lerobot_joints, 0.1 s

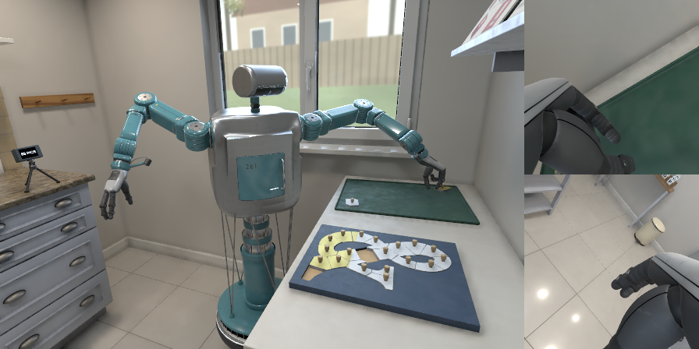R joints 69 147 -90 137 -106 29 -147, 198 -540 122, -5 0 -100, 88 -47 -5, 96, tips 15 -12 123, 21 106 124, 4 106 125. L joints 69 111 -83 100 57 -53 80, 306 705 79, 0 -1 -100, -32 -95 1, 9, tips 15 -30 125, 15 -64 125, 6 -44 74. Torso joints 260. Base. Camera 1316 -299 527, -93 24 -28, 26 96 -4
{"right_j1.pos": 69.3, "right_j2.pos": 146.7, "right_j3.pos": -89.8, "right_j4.pos": 137.2, "right_j5.pos": -106.4, "right_j6.pos": 29.2, "right_j7.pos": -146.9, "right_grip.pos": 100, "right_thumb_x.pos": 15.0, "right_thumb_y.pos": -12.0, "right_thumb_z.pos": 123.1, "right_index_x.pos": 21.2, "right_index_y.pos": 105.6, "right_index_z.pos": 124.2, "right_middle_x.pos": 4.0, "right_middle_y.pos": 106.3, "right_middle_z.pos": 125.3, "left_j1.pos": 68.9, "left_j2.pos": 110.8, "left_j3.pos": -83.3, "left_j4.pos": 100.0, "left_j5.pos": 57.3, "left_j6.pos": -53.2, "left_j7.pos": 80.3, "left_grip.pos": 9, "left_thumb_x.pos": 15.4, "left_thumb_y.pos": -29.9, "left_thumb_z.pos": 124.6, "left_index_x.pos": 15.1, "left_index_y.pos": -63.7, "left_index_z.pos": 125.2, "left_middle_x.pos": 6.1, "left_middle_y.pos": -43.7, "left_middle_z.pos": 74.1, "t1.pos": 260.1, "forward.pos": 0.0, "left.pos": 0.0, "turn_left.pos": 0.0}

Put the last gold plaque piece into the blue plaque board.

{"right_j1.pos": 69.3, "right_j2.pos": 146.7, "right_j3.pos": -89.8, "right_j4.pos": 137.2, "right_j5.pos": -106.5, "right_j6.pos": 29.3, "right_j7.pos": -146.8, "right_grip.pos": 100, "right_thumb_x.pos": 15.0, "right_thumb_y.pos": -12.0, "right_thumb_z.pos": 123.1, "right_index_x.pos": 21.2, "right_index_y.pos": 105.6, "right_index_z.pos": 124.3, "right_middle_x.pos": 4.0, "right_middle_y.pos": 106.3, "right_middle_z.pos": 125.3, "left_j1.pos": 67.7, "left_j2.pos": 112.1, "left_j3.pos": -85.3, "left_j4.pos": 91.3, "left_j5.pos": 62.8, "left_j6.pos": -46.2, "left_j7.pos": 72.0, "left_grip.pos": 8, "left_thumb_x.pos": 15.6, "left_thumb_y.pos": -30.1, "left_thumb_z.pos": 124.6, "left_index_x.pos": 14.9, "left_index_y.pos": -64.3, "left_index_z.pos": 125.1, "left_middle_x.pos": 5.8, "left_middle_y.pos": -43.3, "left_middle_z.pos": 73.6, "t1.pos": 260.1, "forward.pos": 0.0, "left.pos": 0.2, "turn_left.pos": 0.0}
